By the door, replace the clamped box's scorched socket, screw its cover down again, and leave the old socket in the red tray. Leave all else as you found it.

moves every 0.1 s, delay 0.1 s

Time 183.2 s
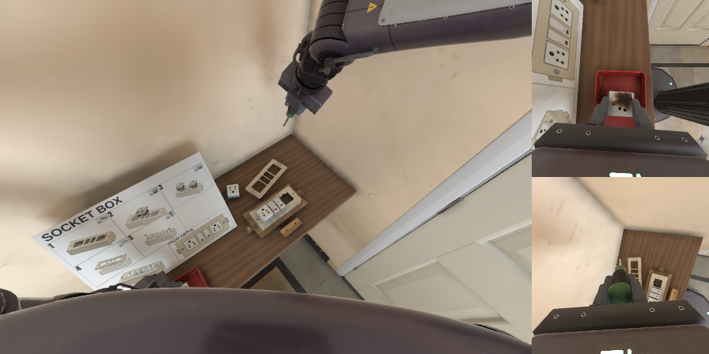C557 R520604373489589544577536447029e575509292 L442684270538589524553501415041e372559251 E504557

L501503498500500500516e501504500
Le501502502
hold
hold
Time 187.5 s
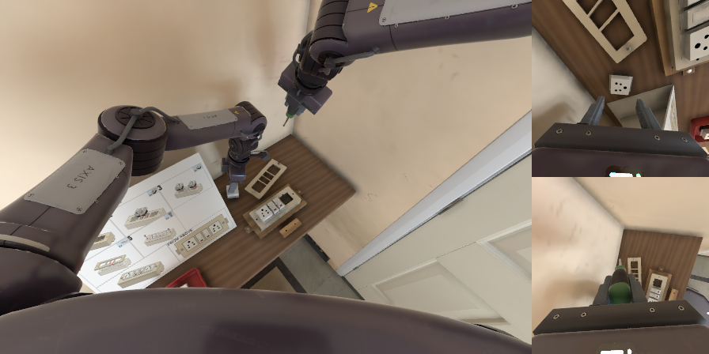C557 R520603372489589544577536447029e574508291 L470673356471596496514500401057e447569311 E504557

hold
L500500498503500502500
L500502498507500503500
L500505498511500504500
L500508499513500504500
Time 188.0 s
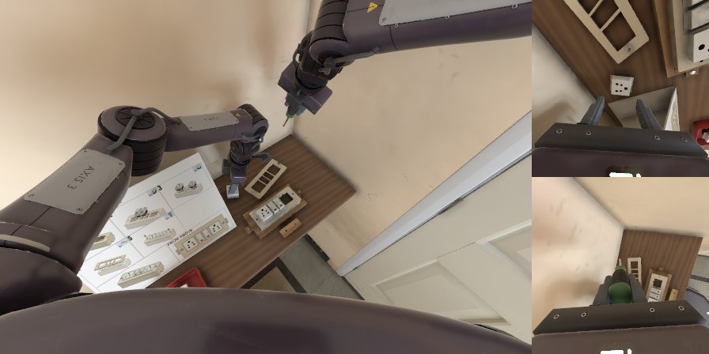C557 R520604372489589544577536447029e574508291 L470674356469595500514505401057e447569311 E504557

L500513498511500504500
L501516498509499503500
L501517499
L500515499502500501500
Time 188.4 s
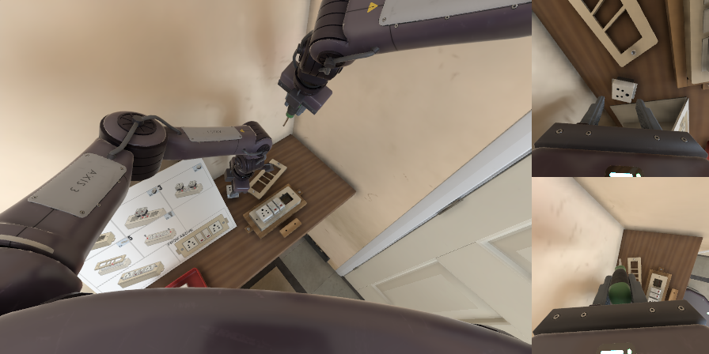C557 R520603373489589544577536447029e574508291 L470680356464592516514522404057e447572310 E504557

L500511499
L499507498
hold
L500500498
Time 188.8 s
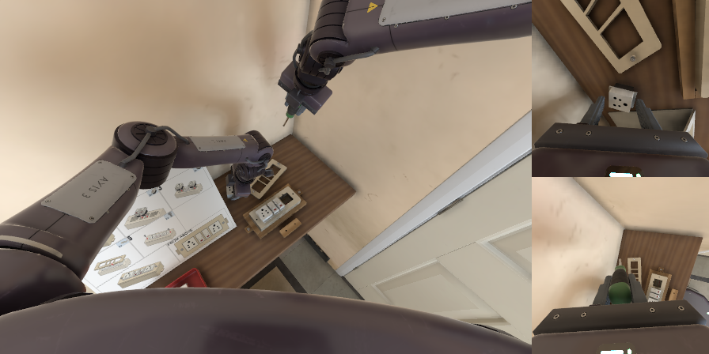C557 R520604372489589544577536447029e574508291 L470685356463591517514524404057e449576309 E504557

L500499499500500500460
L500499498500500500460
L500499498500500500460
hold
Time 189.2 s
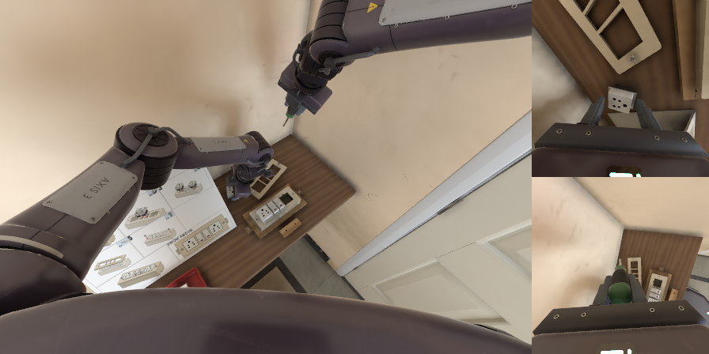C557 R520603373489589544577536447029e574508291 L470686356463591517514524404057e450576309 E504557

hold
L499499498500500500460
L499499498500500500490
L500499499500500500490
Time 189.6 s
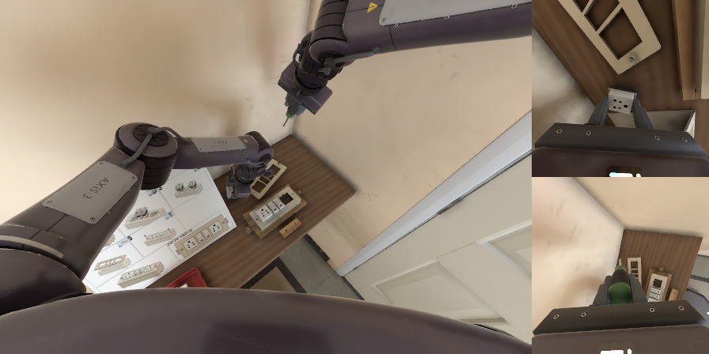C557 R520603373489589544577536447029e574508291 L470686356463591517514524404041e449576309 E504557

L500499499500500500490
hold
hold
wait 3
L499494498
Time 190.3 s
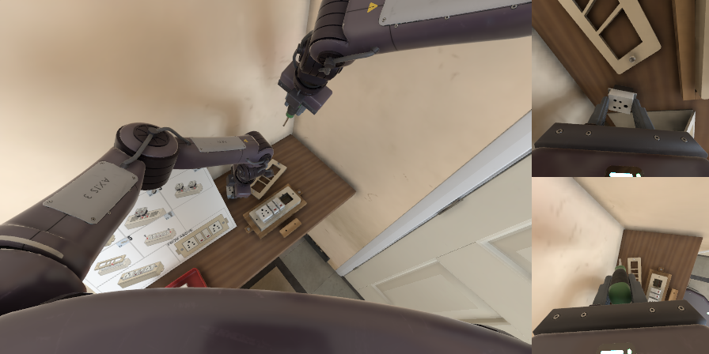C557 R520603373489589544577536447029e574508291 L470686356463591517514524404041e450576309 E504557

L499488498
L500479499
L500472499500499499500
L502470498502495498500
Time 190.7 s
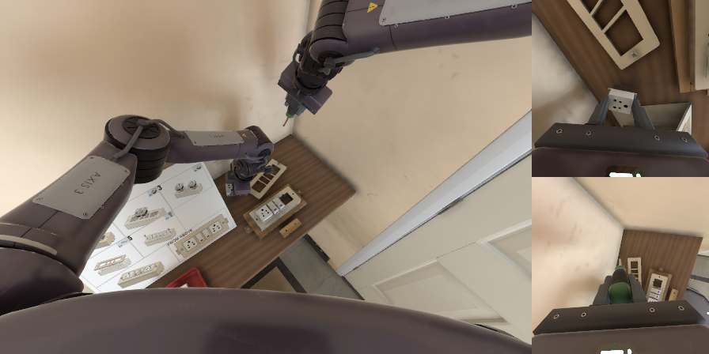C557 R520604372489589544577536447029e574508291 L470679356463591517514524404041e447573310 E504557

L505472497504488496500
L509479496506480492500
L513487496508472489500
L517495495509465486500
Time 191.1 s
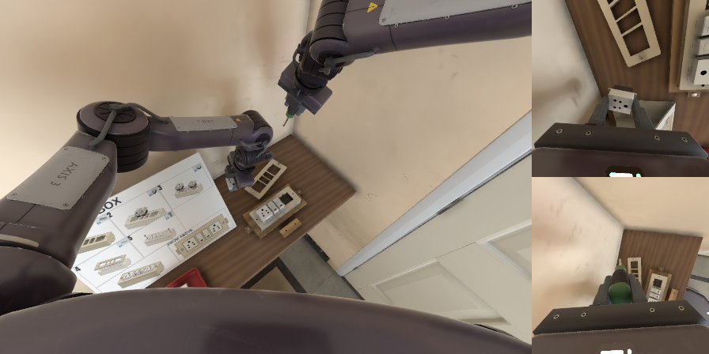C557 R520603373489589544577536447029e574508291 L474669355468593516538528412041e441567312 E504557

L519499495509461485500
L520501495509459485500
L521500495508458484500
L520500494506458484500
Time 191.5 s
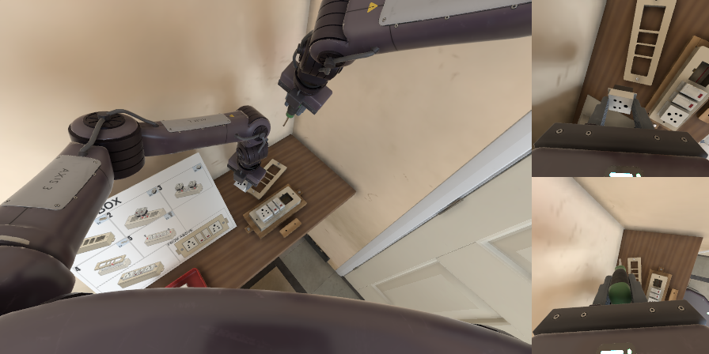C557 R520603373489589544577536447029e574508291 L482669354481597513586523454041e437571310 E504557

L519500494504457485500
L520500494502457485500
L521500495500457485500
L521500495499457486500
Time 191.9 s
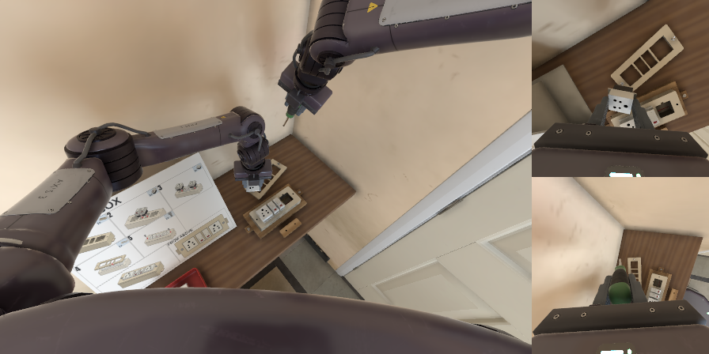C557 R520603373489589544577536447029e574508291 L491669352497599511598501518041e434577308 E504557

L520499495498457487500
L520499494496457486500
L520499495494457486500
L520500495492457487500
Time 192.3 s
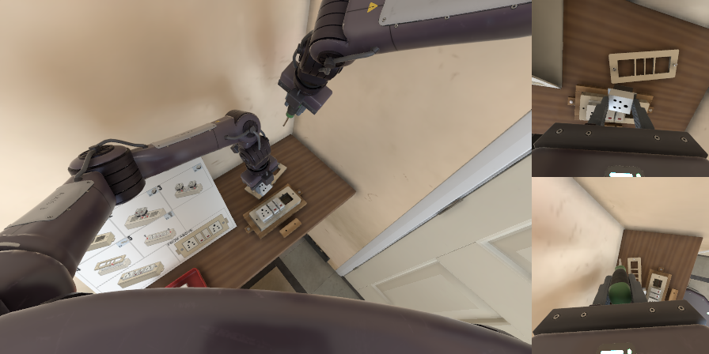C557 R520603373489589544577536447029e574508291 L500669350511599508565486574041e432584304 E504557

L520500494490458488500
L520499494489458488500
L521498495488458488500
L521499495487459488500
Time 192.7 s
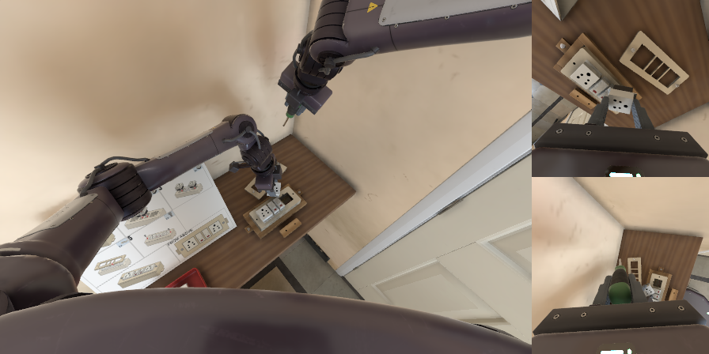C557 R520603373489589544577536447029e574508291 L509669348525597505504494600041e433591300 E504557

L519500494486461489500
L516503495487467491500
L513506496489473492500
L508509497492482495500
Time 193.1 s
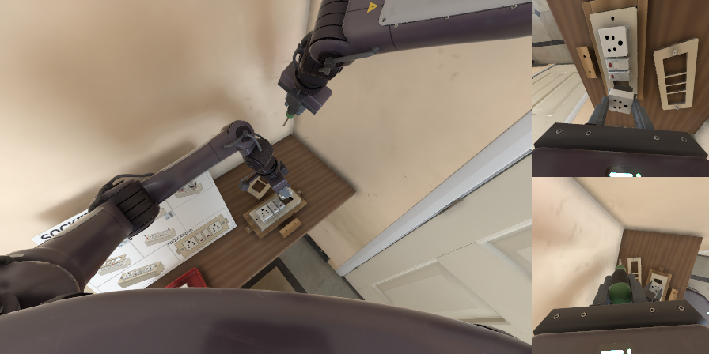C557 R520603373489589544577536447029e574508291 L517670347538593503452517586041e435598295 E504557

L505511498496490497500
L502509499
L500506499
L500502498500500500500
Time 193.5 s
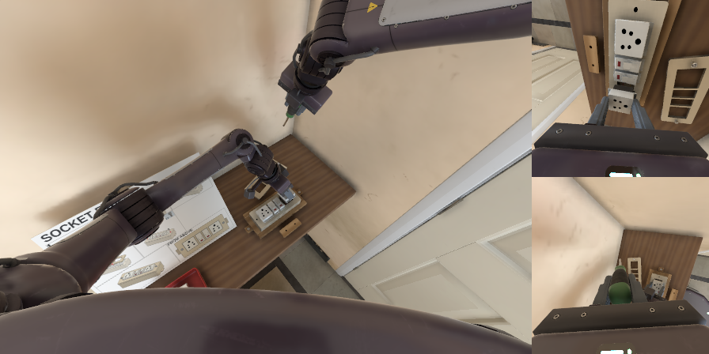C557 R520604373489589544577536447029e574508291 L519675347541591503442523578041e437601292 E504557

L500500498
hold
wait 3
L500499499502500501500
L501500499504500503500
